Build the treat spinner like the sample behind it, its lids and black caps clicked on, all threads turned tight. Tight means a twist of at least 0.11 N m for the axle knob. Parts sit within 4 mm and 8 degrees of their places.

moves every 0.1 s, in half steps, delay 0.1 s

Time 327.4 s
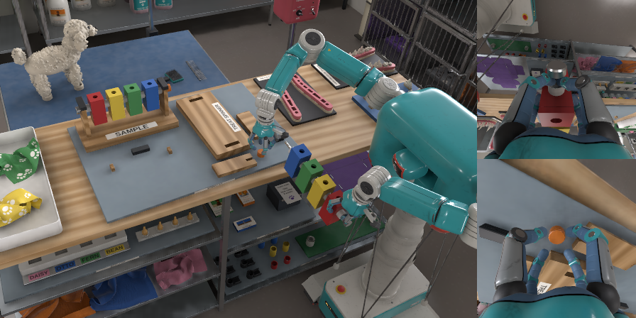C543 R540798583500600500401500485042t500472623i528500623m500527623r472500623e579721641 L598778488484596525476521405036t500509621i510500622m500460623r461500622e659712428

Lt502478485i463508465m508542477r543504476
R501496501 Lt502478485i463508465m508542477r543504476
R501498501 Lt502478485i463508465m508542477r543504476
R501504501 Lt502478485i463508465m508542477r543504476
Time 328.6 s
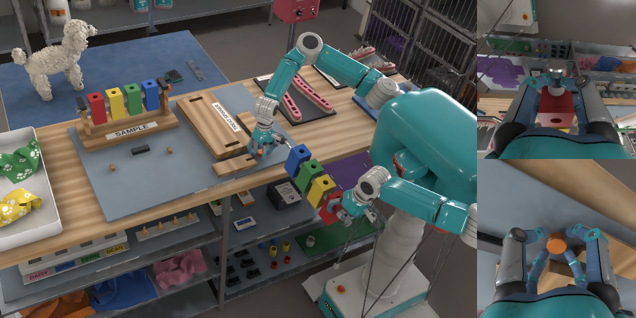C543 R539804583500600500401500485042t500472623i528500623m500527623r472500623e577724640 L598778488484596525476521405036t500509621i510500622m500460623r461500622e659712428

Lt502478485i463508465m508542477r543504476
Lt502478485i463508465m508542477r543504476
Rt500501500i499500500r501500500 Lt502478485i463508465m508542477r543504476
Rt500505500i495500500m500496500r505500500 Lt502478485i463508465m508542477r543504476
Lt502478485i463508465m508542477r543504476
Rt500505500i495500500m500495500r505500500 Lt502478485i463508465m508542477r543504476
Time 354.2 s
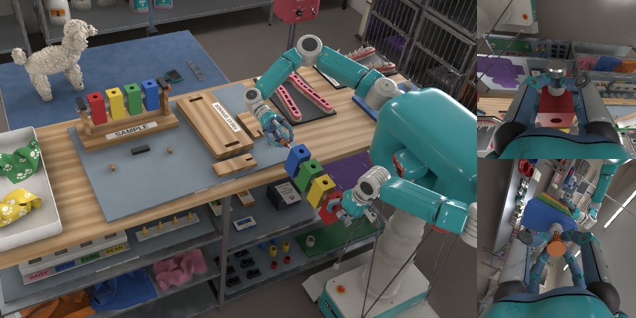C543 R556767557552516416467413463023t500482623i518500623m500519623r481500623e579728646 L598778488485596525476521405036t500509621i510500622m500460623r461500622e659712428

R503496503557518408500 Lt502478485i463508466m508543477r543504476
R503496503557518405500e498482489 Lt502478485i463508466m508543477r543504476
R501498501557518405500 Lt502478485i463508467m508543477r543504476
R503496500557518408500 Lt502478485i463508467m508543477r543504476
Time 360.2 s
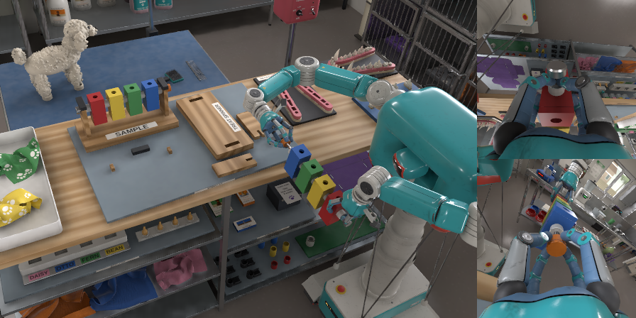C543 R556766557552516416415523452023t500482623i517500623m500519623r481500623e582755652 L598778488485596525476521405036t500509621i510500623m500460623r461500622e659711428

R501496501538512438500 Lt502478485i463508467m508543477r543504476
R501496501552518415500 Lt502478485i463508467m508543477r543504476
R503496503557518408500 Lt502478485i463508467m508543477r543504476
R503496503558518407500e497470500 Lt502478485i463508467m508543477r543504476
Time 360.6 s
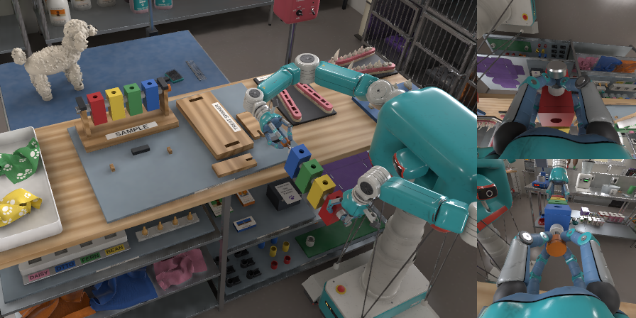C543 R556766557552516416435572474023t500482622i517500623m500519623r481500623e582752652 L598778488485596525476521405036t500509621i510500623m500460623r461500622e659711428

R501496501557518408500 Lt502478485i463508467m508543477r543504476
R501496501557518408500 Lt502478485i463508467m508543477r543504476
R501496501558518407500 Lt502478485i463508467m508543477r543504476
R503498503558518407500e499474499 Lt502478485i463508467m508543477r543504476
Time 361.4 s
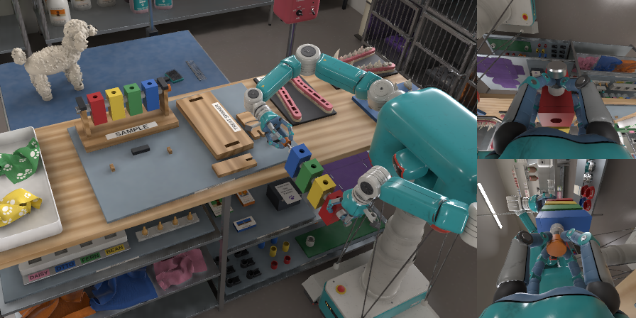C543 R556766557552516416562560550023t500482622i517500623m500519623r481500623e581742651 L598778488484596525476521405036t500509621i510500623m500460623r461500622e659711428

R503496503557518408500 Lt502478485i463508467m508543477r543504476
R503494503557518408500 Lt502478485i463508467m508543477r543504476
R501496501558518407500 Lt502478485i463508467m508543477r543504476
R501498501558518407500e498478491 Lt502478485i463508467m508543477r543504476
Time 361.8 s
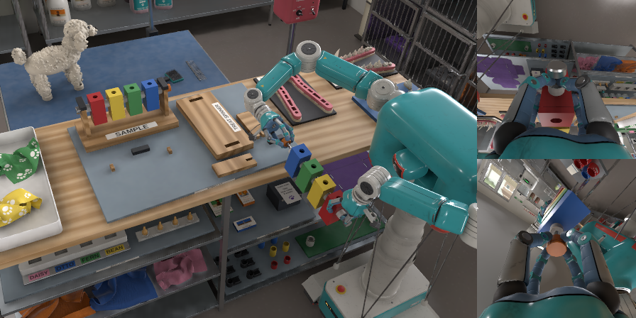C543 R556766557552516416584473547023t500482622i517500623m500519623r481500623e580737650 L598778488484596525476521405036t500509621i510500623m500460623r461500622e659712428

R501496501558518407500 Lt502478485i463508467m508543477r543504476
R503494503558518407500 Lt502478485i463508467m508543477r543504476
R503496503557518408500 Lt502478485i463508467m508543477r543504476
R501496501557518405500 Lt502478485i463508467m508543477r543504476
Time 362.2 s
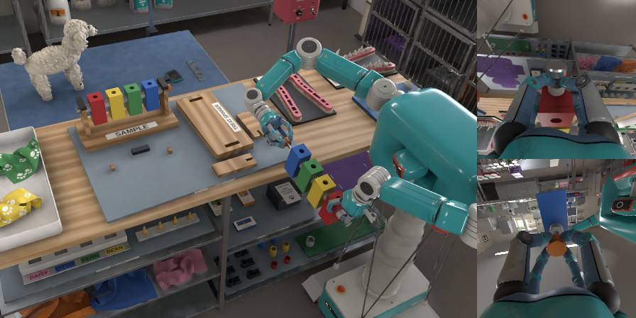C543 R557766557552516416545411510023t500482622i517500623m500519623r481500623e580733648 L598778488484595525476521405036t500509621i510500623m500460623r461500622e659712428

R501498501558518407500e498482491 Lt502478485i463508467m508543477r543504476
R501498501557518408500 Lt502478485i463508467m508543477r543504476
R503496503557518408500 Lt502478485i463508467m508543477r543504476
R503496503557518405500 Lt502478485i463508467m508543477r543504476
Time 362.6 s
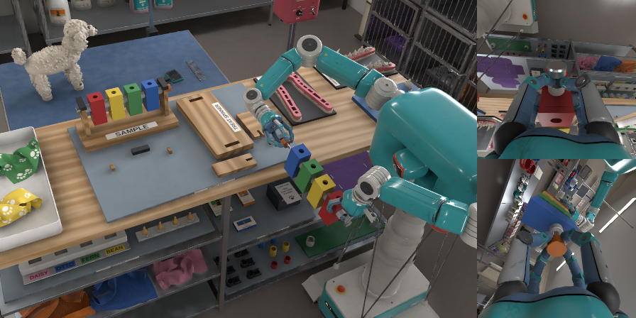C543 R556767557552516416484405472023t500482622i517500623m500519623r481500623e580730647 L598778488484595525476521405036t500509621i510500623m500460623r461500622e659711428

R501496501557518405500e498480489 Lt502478485i463508467m508543477r543504476
R501496501557518405500 Lt502478485i463508467m508543477r543504476
R501496501557516408500 Lt502478485i463508467m508543477r543504476
R503498503558516407500 Lt502478485i463508467m508543477r543504476
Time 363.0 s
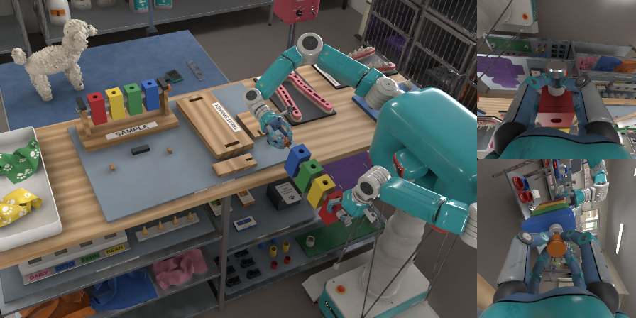C543 R557766557552516416423467446023t500482622i517500623m500519623r481500623e579726644 L598778488484596525476521405036t500509621i510500623m500460623r461500622e659711428

R501496501557518408500 Lt502478485i463508467m508543477r543504476
R501496501542514430500e498486489 Lt502478485i463508467m508543477r543504476
R503498503520506468500 Lt502478485i463508467m508543477r543504476
Lt502478485i463508467m508543477r543504476
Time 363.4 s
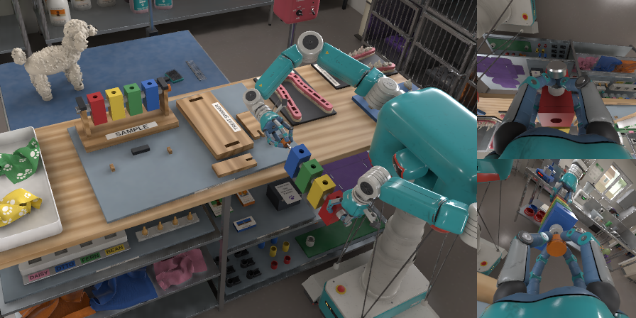C543 R557767557552516416415524452023t500482622i517500623m500519623r481500623e579723642 L598778488484596525476521405036t500509621i510500623m500460623r461500622e659712428

Lt502478485i463508467m508543477r543504476
Rt500507497i486500494m499487495r514500494 Lt502478485i463508467m508543477r543504476
R501496501496498504500t500504498i493500497m499494497r507500497 Lt502478485i463508467m508543477r543504476
R501496501491498511500t500499500i501500500m500501500r499500500 Lt502478485i463508467m508543477r543504476
R501496501482494530500t500498500i501500500m500502500r498500500 Lt502478485i463508467m508543477r543504476
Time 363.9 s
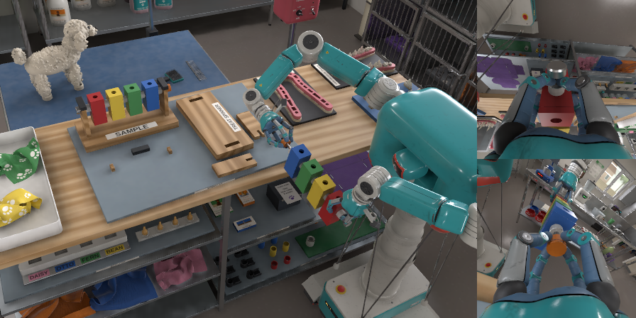C543 R556766557552516416415522452024t500482623i518500624m500519623r481500623e579723642 L598778488484596525476521405036t500509621i510500623m500460623r461500622e659712428

R503496503469490552500t500497500i503500500m500503500r497500500 Lt502478485i463508467m508543477r543504476
R503498503458488570500t500497500i503500500m500503500r497500500 Lt502478485i463508467m508543477r543504476
R504498502451486580500t500495500i506500500m500505500r495500500 Lt502478485i463508467m508543477r543504476
R503496500449484584500m500503500r496500500 Lt502478485i463508467m508543477r543504476
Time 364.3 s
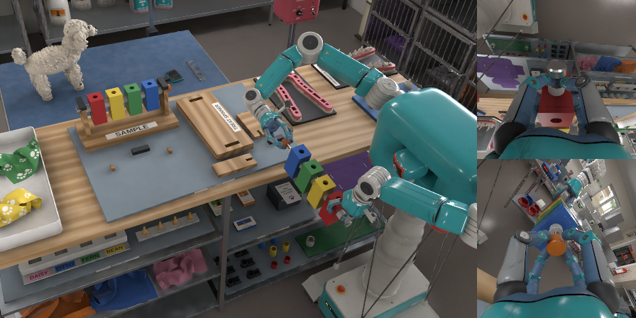C543 R556767557551516416420473446031t500478623i521500624m500523623r477500623e579726645 L598778488484596525476521405036t500509621i510500623m500460623r461500622e659712428

R503496500448484585500r498500500e497514503 Lt502478485i463508467m508543477r543504476
R501498501448484585500m500501500 Lt502478485i463508467m508543477r543504476
R503496500449484584500 Lt502478485i463508467m508543477r543504476
R503496503449484584500 Lt502478485i463508467m508543477r543504476
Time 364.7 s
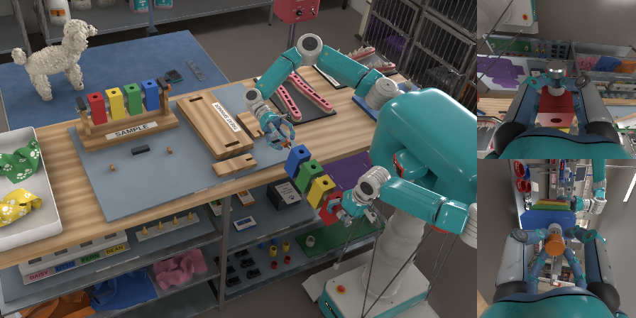C543 R556767557552516416464415462037t500475623i525500624m500525623r475500623e580729646 L598778488485596525476521405036t500509621i510500623m500460623r461500622e659712428

R504496502448484585500 Lt502478485i463508467m508543477r543504476
R503498500449484584500 Lt502478485i463508467m508543477r543504476
R503498500449484584500e500510503 Lt502478485i463508467m508543477r543504476
R501496501462488562500 Lt502478485i463508467m508543477r543504476
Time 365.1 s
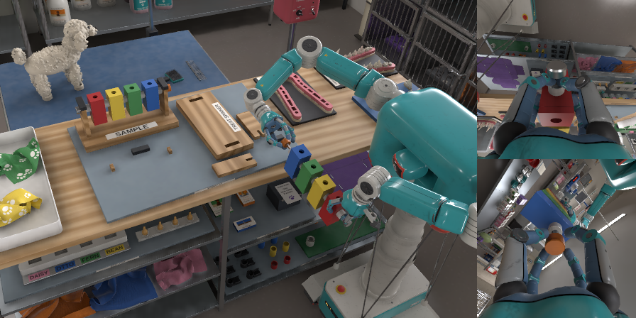C543 R557766557552516416526404498037t500475623i525500624m500526623r475500623e580732648 L598778488485596525476521405036t500509621i510500623m500460623r461500622e659712428

R501496501483494529500 Lt502478485i463508467m508543477r543504476
Lt502478485i463508467m508543477r543504476
Lt502478485i463508467m508543477r543504476
Ri498500500m500499500r502500500 Lt502478485i463508467m508543477r543504476
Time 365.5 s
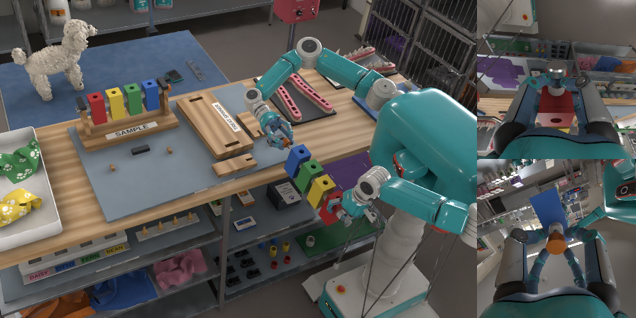C543 R556766557552516416545411511037t500475623i525500624m500525623r475500623e580733648 L598778488485596525476521405036t500509621i510500623m500460623r461500622e659712428

Rt500504501i493500500m500495500r506500500 Lt502478485i463508467m508543477r543504476
Lt502478485i463508467m508543477r543504476
Rt500504500i493500499m500495500r506500500 Lt502478485i463508467m508543477r543504476
Rt500506500i493500499m500495500r506500500 Lt502478485i463508467m508543477r543504476
Rt500502500i498500499m500495500r501500500 Lt502478485i463508467m508543477r543504476
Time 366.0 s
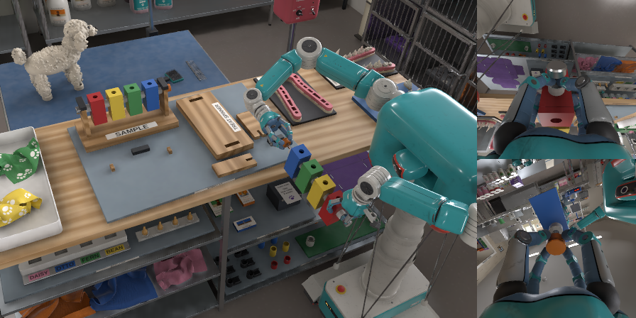C543 R556766557552516416545411511027t500479624i519500624m500520623r480500624e580733648 L598778488484596525476521405036t500509621i510500623m500460623r461500622e659712428

Rm500495500r501500499 Lt502478485i463508467m508543477r543504476
Rt500504498i493500497m500496498r507500497 Lt502478485i463508467m508543477r543504476
Rt500508496i488500495m500492496r512500495 Lt502478485i463508467m508543477r543504476
Rt500512495i483500493m500487494r516500493 Lt502478485i463508467m508543477r543504476
Rm500487494r516500493 Lt502478485i463508467m508543477r543504476
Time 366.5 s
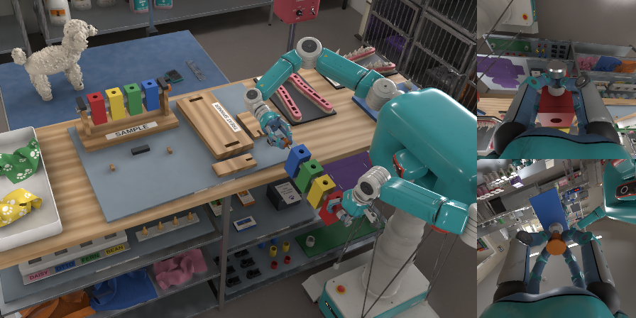C543 R556766557552516416545411511024t500480623i519500624m500518623r481500624e580733648 L598778488484596525476521405036t500509621i510500623m500460623r461500622e659712428

R503496500505502493500i484500493 Lt502478485i463508467m508543477r543504476
R503496500511504479500m500487494 Lt502478485i463508467m508543477r543504476
R504498502517506471500 Lt502478485i463508467m508543477r543504476
R504498502518506470500 Lt502478485i463508467m508543477r543504476
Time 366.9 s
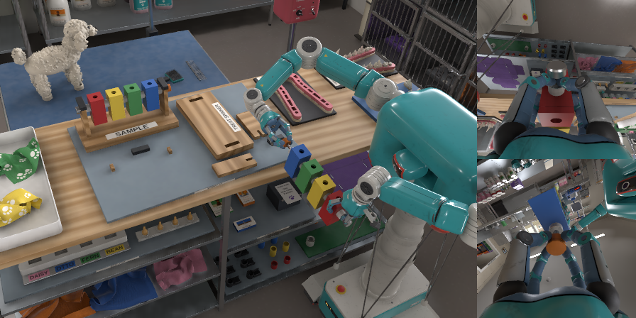C543 R556766557552516416536407505024t500481623i518500624m500518623r481500623e580732648 L598778488485596525476521405036t500509621i510500623m500460623r461500622e659712428

R503496500518506470500 Lt502478485i463508467m508543477r543504476
R503496500518506470500 Lt502478485i463508467m508543477r543504476
R501496501518506470500 Lt502478485i463508467m508543477r543504476
R501496501518506470500 Lt502478485i463508467m508543477r543504476
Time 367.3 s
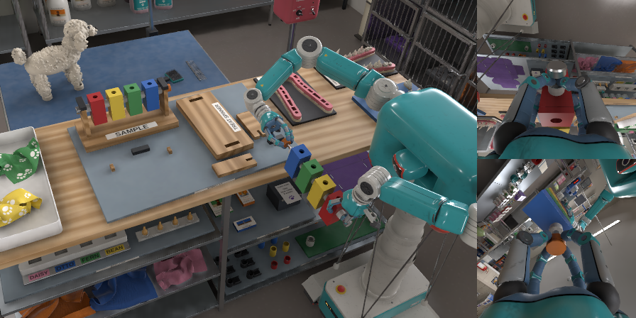C543 R557766557552516416514402490024t500481623i518500624m500518623r481500623e580731648 L598778488485596525476521405036t500509621i510500623m500460623r461500622e659712428

R503498500518504470500 Lt502478485i463508467m508543477r543504476
R503498500518504470500 Lt502478485i463508467m508543477r543504476
R503496500518506470500 Lt502478485i463508467m508543477r543504476
R503496500518506470500e500490497 Lt502478485i463508467m508543477r543504476
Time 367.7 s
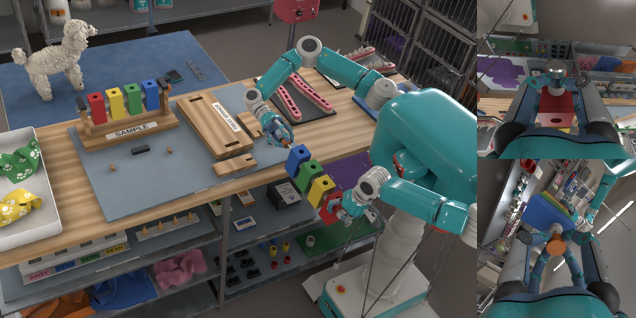C543 R556767557552516416490404476024t500481623i518500624m500518623r481500624e580731647 L598778488485596525476521405036t500509621i510500622m500460623r461500622e659712428

R504496502515506475500 Lt502478485i463508467m508543477r543504476
R503496500509504483500 Lt502478485i463508467m508543477r543504476
R501498501508502488500 Lt502478485i463508467m508543477r543504476
R501496501498500504500 L501496501500500500500t502478485i463508467m508543477r543504476
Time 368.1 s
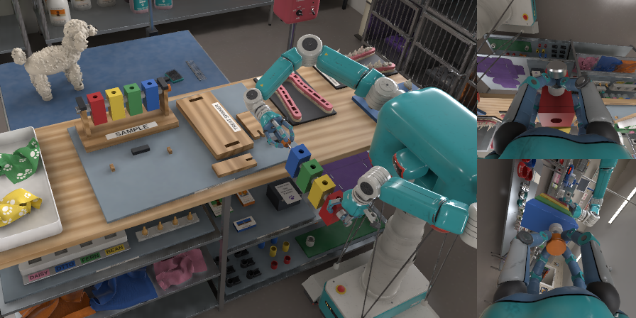C543 R557766557552516416474409467024t500481623i518500624m500518623r481500624e579729646 L598778488485596525476521405036t500509621i510500622m500460623r461500622e659712428

Lt502478485i463508467m508543477r543504476
Lt502478485i463508467m508543477r543504476
Lt502478485i463508467m508543477r543504476
R503496500 Lt502478485i463508467m508543477r543504476
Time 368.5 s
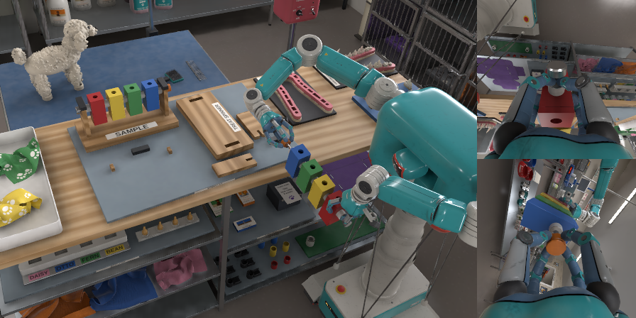C543 R556766557551516416477408468024t500481623i518500624m500518623r481500624e580729647 L598778488486596524476520405036t500509621i510500623m500460622r461500622e659711428

Lt502478485i463508467m508543477r543504476
Rt500510496i486499493m500488494r512499496 Lt502478485i463508467m508543477r543504476
Rt500500501i500499500m500498499r500499501 L503494500t502478485i463508467m508543477r543504476
Rt500479505i531499505m500519505r477499505 Lt502478485i463508467m508543477r543504476
Rt500462504i561500496m500543504r443500498 Lt502478485i463508467m508543477r543504476
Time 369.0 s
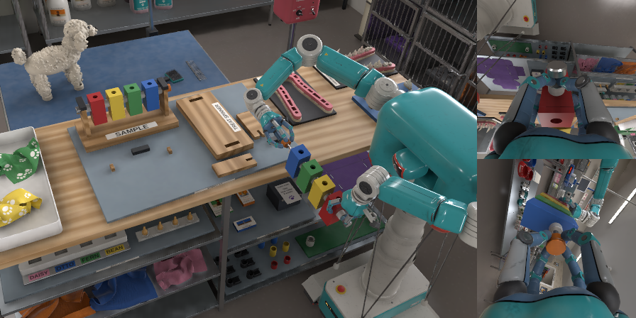C543 R556766557551516416477408468031t500476626i524500626m500521624r477500626e580729647 L598779488486596524476520405036t500509621i510500623m500460622r461500622e659711428

Rt500454498i565500488m500546501r430500486 Lt502478485i463508467m508543477r543504476
Rt500470496i545500485m500537496r448500483 Lt502478485i463508467m508543477r543504476
Rt500482495m500521494r475500486 Lt502478485i463508467m508543477r543504476
Rt500491497i515500490m500511496r491500493 Lt502478485i463508467m508543477r543504476
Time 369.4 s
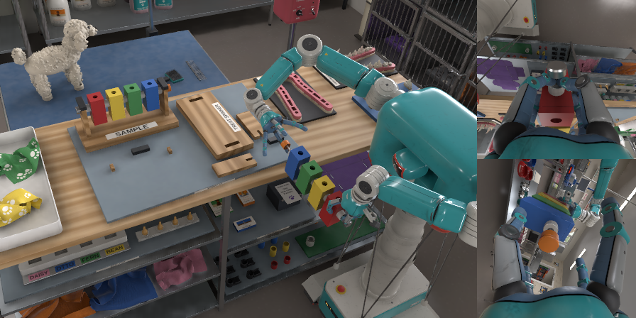C543 R556766557551516416477408468122t500432625i586500616m500568625r412500615e580729647 L598779488486596523476519405036t500509621i510500623m500460623r461500622e658711429

Rr492500494 Lt502478485i463508467m508543477r543504476
Rt500497499 Lt502478485i463508467m508543477r543504476
R503496503t500506500i503500497m500495500 Lt502478485i463508467m508543477r543504476
R498496507t500513500m500488500 L501492501508500506500t502478485i463508467m508543477r543504476
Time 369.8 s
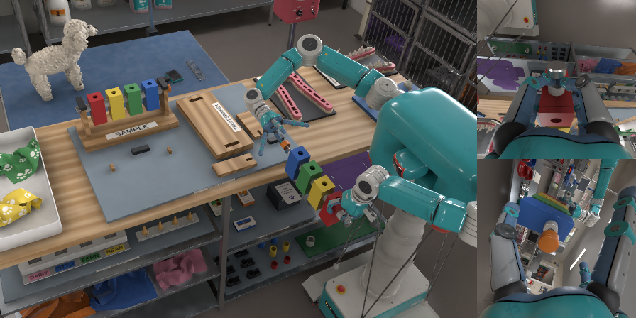C543 R556766557551516416477408468126t500428623i595500609m500571623r405500609e580729647 L598779488486596523476519405036t500509621i510500623m500460623r461500622e658711429

R495494515t500513500i501500499m500488500r499500499 L501490501510500508500t502478485i463508467m508543477r543504476
R489494526501498504500t500510500m500489500 Lt502478485i463508467m508543477r543504476
R484496536501498513500t500507500m500489500 Lt502478485i463508467m508543477r543504476
R481504547503494530500t500505500m500489500 L503494503506500503500t502478485i463508467m508543477r543504476
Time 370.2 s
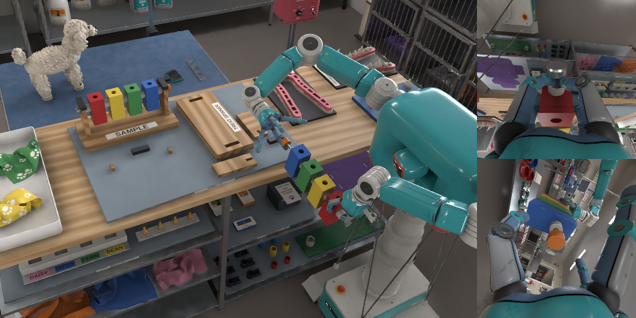C543 R554766562551519416481407467100t500443623i596500608m500556624r404500609e581729648 L598778488484596525476521405036t500509621i510500623m500460623r461500622e659711428

R482512554505488547500t500504500m500489500 Lt502478485i463508467m508543477r543504476
R485518557507482564500t500505500m500489500 Lt502478485i463508467m508543477r543504476
R487526557509474575500t500507500m500495500 Lt502478485i463508467m508543477r543504476
R487530557512468578500t500508500m500495500 Lt502478485i463508467m508543477r543504476
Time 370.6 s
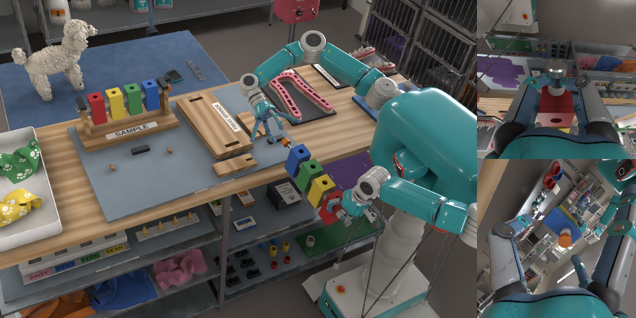C543 R549771574547545425528411464081t500449623i596500608m500544624r404500608e584727652 L598778488484595525476521405036t500509621i510500623m500460623r461500622e659712428

R489532556515462576500t500509500m500496500 Lt502478485i463508467m508543477r543504476
R489532556516454572500t500508500 Lt502478485i463508467m508543477r543504476
R489532556518450570500t500501500i499500501m500492499r501500501 Lt502478485i463508467m508543477r543504476
R489534556521446565500t500502500i500500501m500499500r499500500e515484511 Lt502478485i463508467m508543477r543504476
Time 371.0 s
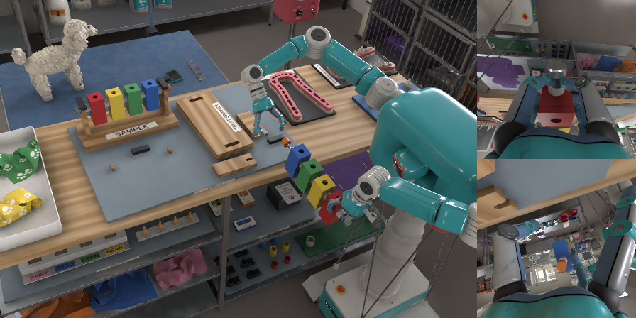C543 R546779585537573443575440472069t500458623i596500608m500541624r404500608e587725654 L598778488484595525476521405036t500509621i510500623m500460623r461500622e659712428

R489534556524442559500 Lt502478485i463508467m508543477r543504476
R489532556527436554500 Lt502478485i463508467m508543477r543504476
R489534556530434551500m500501500 Lt502478485i463508467m508543477r543504476
R490536555532436544500t500501500i501500499 Lt502478485i463508467m508543477r543504476
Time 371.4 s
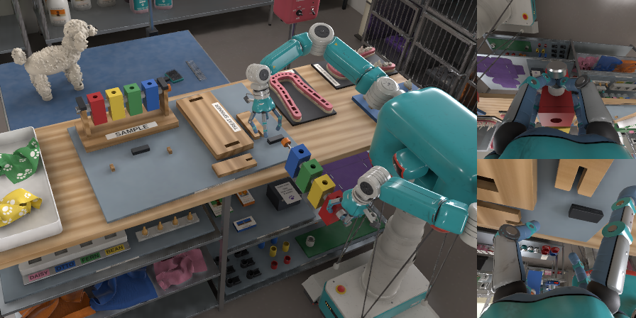C543 R543787598520594471598481506067t500459623i595500610m500540624r404500609e590722657 L598778488485595525476521405036t500509621i510500623m500460623r461500622e659711428

R491536549531440534500i502500498 L503492500t502478485i463508467m508543477r543504476
R492534539527452524500 Lt502478485i463508467m508543477r543504476
R496530528522466515500 Lt502478485i463508467m508543477r543504476
R499522517514482509500 Lt502478485i463508467m508543477r543504476
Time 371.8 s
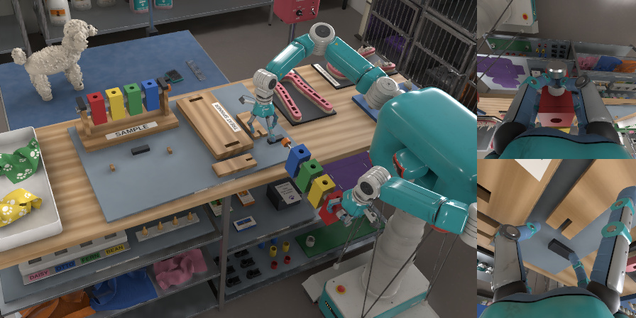C543 R540796608503600497590498543067t500460623i595500610m500540623r405500609e591723658 L598778488485596525476521405036t500509621i510500623m500460623r461500622e659711428

R501512507504492504500 Lt502478485i463508467m508543477r543504476
R501504501 Lt502478485i463508467m508543477r543504476
R501498501500500500500 Lt502478485i463508467m508543477r543504476
Lt502478485i463508467m508543477r543504476
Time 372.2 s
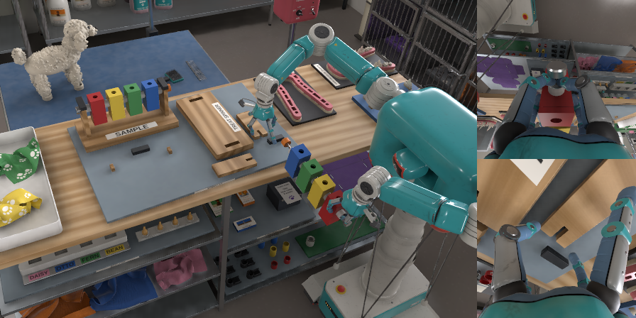C543 R540799610501600501587499549067t500460623i595500610m500540623r405500609e590724658 L598778488484595525476521405036t500509621i510500623m500460623r461500622e659711428

Lt502478485i463508467m508543477r543504476
Lt502478485i463508467m508543477r543504476
Lt502478485i463508467m508543477r543504476
R501500501 Lt502478485i463508467m508543477r543504476
R498508504499502501500 Lt502478485i463508467m508543477r543504476
R497516506 Lt502478485i463508467m508543477r543504476
R498522507499500501500 Lt502478485i463508467m508543477r543504476
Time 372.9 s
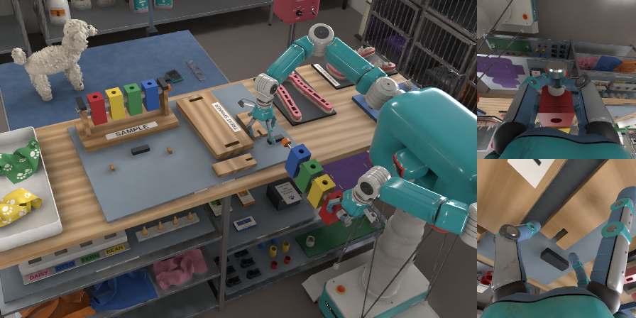C543 R539801610500600500588500548067t500460623i595500610m500540623r405500609e590724658 L598778488484595525476521405036t500509621i510500623m500460623r461500622e659711428

R498522504 Lt502478485i463508467m508543477r543504476
R501516501499500501500 Lt502478485i463508467m508543477r543504476
R503508500 Lt502478485i463508467m508543477r543504476
Lt502478485i463508467m508543477r543504476
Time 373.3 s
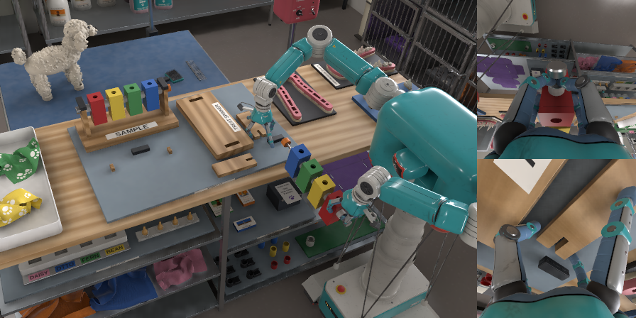C543 R539805611500600499588501548067t500460623i595500610m500540623r405500609e590725658 L598778488484595525476521405036t500509621i510500623m500460623r461500622e659711428

Lt502478485i463508467m508543477r543504476
Lt502478485i463508467m508543477r543504476
Rt500501500m500499500r499500499 Lt502478485i463508467m508543477r543504476
Rt500505500m500495500 Lt502478485i463508467m508543477r543504476
Rt500505500i501500499 Lt502478485i463508467m508543477r543504476
Rt500506500m500495500 Lt502478485i463508467m508543477r543504476
